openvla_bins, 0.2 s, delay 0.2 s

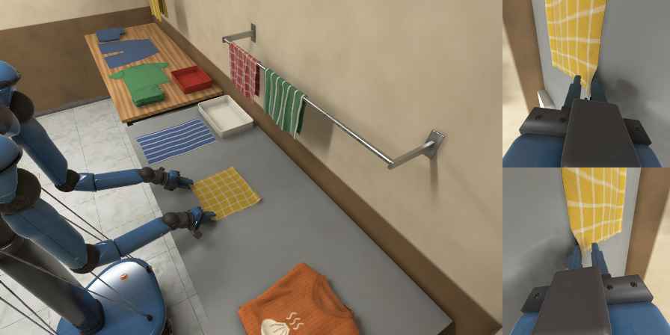R -186 229 1350, 62 6 78, 44 -85 -29, 22. L -318 86 1498, 77 23 60, -55 72 42, 22. Base. Camera 1133, -1 -72 -70

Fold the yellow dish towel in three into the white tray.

118 130 122 120 122 135 60 119 129 122 124 121 138 59 128 128 128
